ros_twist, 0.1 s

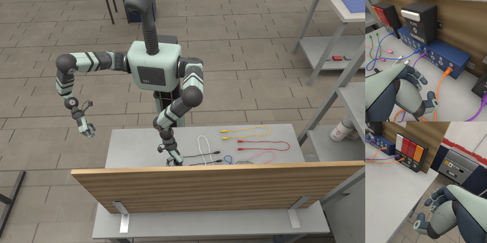R 399 -298 153, -11 42 -90, 97 26 1, 10, tips 14 24 91, 15 55 92, 5 37 63, -9 34 56. L 518 171 110, 53 -27 -80, -12 -96 25, 11, tips 15 -23 90, 14 -56 92, 5 -37 62, -8 -33 56. Base. Camera 1013 353 1247, -57 -13 -81, -19 98 -3

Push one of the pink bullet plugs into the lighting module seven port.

right_twist: {linear: {x: 0.018, y: 0.024, z: 0.000}, angular: {x: -0.03, y: 0.02, z: 0.00}}
right_gripper: {position: 0.010}
right_thumb: {thumb_x: 0.000, thumb_y: 0.000, thumb_z: 0.000}
right_index: {index_x: 0.000, index_y: 0.000, index_z: 0.000}
right_middle: {middle_x: 0.000, middle_y: 0.000, middle_z: 0.000}
right_ring: {ring_x: 0.000, ring_y: 0.000, ring_z: 0.000}
left_twist: {linear: {x: 0.017, y: 0.023, z: -0.013}, angular: {x: 0.00, y: 0.00, z: 0.00}}
left_gripper: {position: 0.011}
left_thumb: {thumb_x: 0.000, thumb_y: 0.000, thumb_z: 0.000}
left_index: {index_x: 0.000, index_y: 0.000, index_z: 0.000}
left_middle: {middle_x: 0.000, middle_y: 0.000, middle_z: 0.000}
left_ring: {ring_x: 0.000, ring_y: 0.000, ring_z: 0.000}
cmd_vel: {linear: {x: 0.114, y: 0.206}, angular: {z: 0.44}}
